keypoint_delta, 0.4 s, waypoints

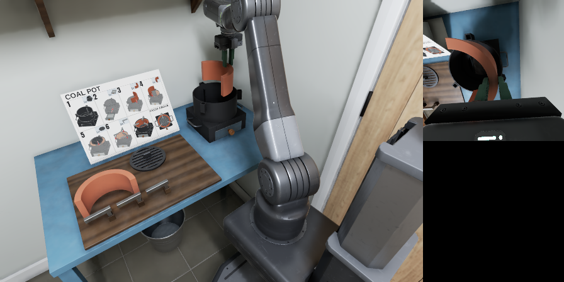R 59 411 1058, -2 100 3, 86 0 51, 21. Base. Camera 1473, -2 62 78, 100 3 0

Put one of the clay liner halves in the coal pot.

R516510512516500510480500490 B500500500
